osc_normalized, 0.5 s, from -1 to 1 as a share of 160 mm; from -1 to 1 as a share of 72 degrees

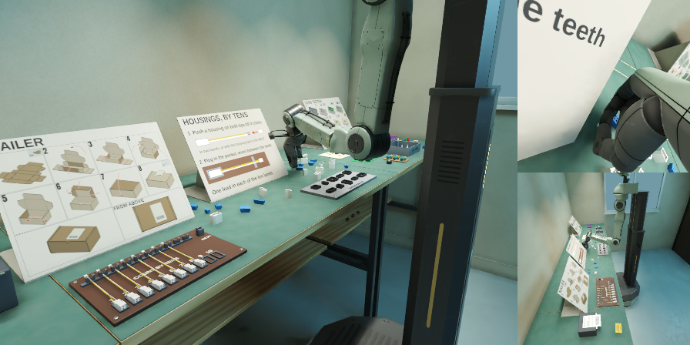R 489 -242 802, -13 -12 -98, 65 -76 0, 0, tips 22 47 129, 25 65 131, 8 53 82, -13 48 73. Base. Camera -208 944 1157, 57 -78 -26, -81 -59 -2

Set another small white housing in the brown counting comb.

[-0.271, 0.690, 0.173, 0.024, 0.011, 0.044, 1.00, 0.000, 0.000, 0.000, 0.000, 0.000, 0.000, 0.001, 0.007, -0.028, 0.000, 0.012, -0.029, 0.000, 0.000, 0.000]
